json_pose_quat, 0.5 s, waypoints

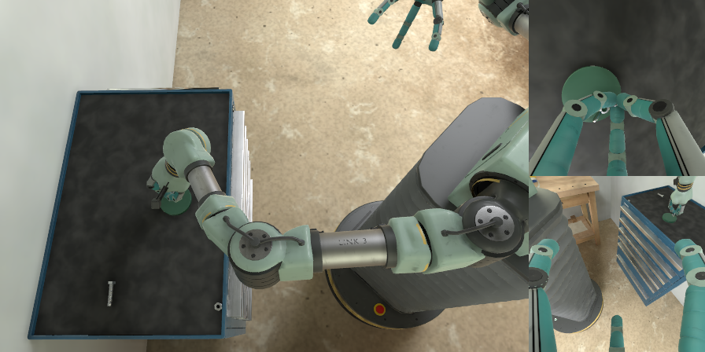R 412 -88 267, -21 84 -50, 92 0 -39, 142, tips 0 -82 147, 71 41 147, -71 41 147. L 607 520 48, 25 34 -91, 55 72 42, 0, tips 0 8 146, 7 -4 147, -8 -4 146. Camera 189 565 980, 27 -25 -93, -71 -70 -1
{"right": {"position": [0.412, -0.088, 0.267], "rotation": [0.454, -0.676, -0.543, -0.206], "gripper": 0.142, "thumb": [0.000, -0.082, 0.147], "index": [0.071, 0.041, 0.147], "middle": [-0.071, 0.041, 0.147]}, "left": {"position": [0.607, 0.520, 0.048], "rotation": [0.066, 0.313, 0.925, 0.204], "gripper": 0.000, "thumb": [0.000, 0.008, 0.146], "index": [0.007, -0.004, 0.147], "middle": [-0.008, -0.004, 0.146]}}

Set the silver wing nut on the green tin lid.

{"right": {"position": [0.411, -0.089, 0.267], "rotation": [0.454, -0.675, -0.543, -0.207]}, "left": {"position": [0.607, 0.523, 0.033], "rotation": [0.066, 0.310, 0.926, 0.206], "thumb": [0.000, 0.003, 0.143], "index": [-0.001, 0.000, 0.142], "middle": [0.000, 0.000, 0.142]}}
